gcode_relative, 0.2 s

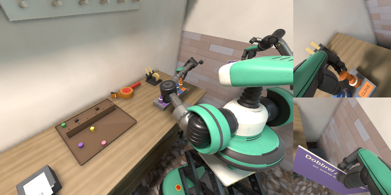R 395 -394 342, 0 0 -100, 94 -33 0, 0, tips 15 38 124, 25 51 125, 5 52 125, -10 43 56, -22 42 51. L 636 -86 138, 2 -5 -100, -100 -6 -2, 16, tips 15 -30 124, 24 -62 125, 6 -61 124, -10 -43 56, -22 -42 51. Base. Camera -177 538 717, 72 -27 -63, -34 -94 2

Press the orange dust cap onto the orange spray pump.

T2 G91 G1 X-0.9 Y-0.2 Z-1.9 A0.0 B0.0 C0.0 S1.2
